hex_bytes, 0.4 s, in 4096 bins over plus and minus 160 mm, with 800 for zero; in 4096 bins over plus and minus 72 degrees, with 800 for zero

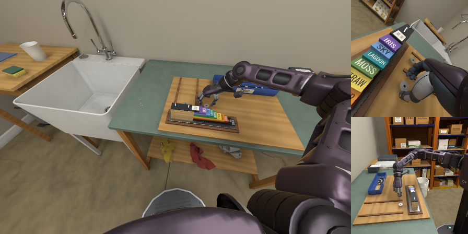R 153 411 407, 0 100 0, -97 0 23, 38, tips 12 15 104, 20 65 105, 5 65 106, -8 34 55, -18 33 50. Base. Camera 1305, 0 79 62, 100 0 0

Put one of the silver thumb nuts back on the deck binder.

8017F98BE800800800891800800800800800800800800800800800800800800800800800800
